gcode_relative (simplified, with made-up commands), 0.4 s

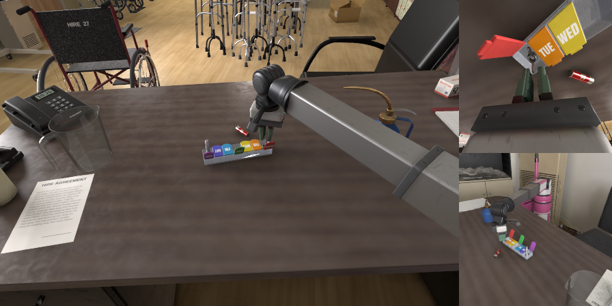R 381 -976 43, 0 -1 -100, 86 -52 0, 12. Camera 620 -332 559, -13 -75 -65, -97 22 -5

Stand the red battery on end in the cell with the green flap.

G91 G1 X8.8 Y-14.5 Z9.3 A-1.7 B1.4 C-19.0 S14.9
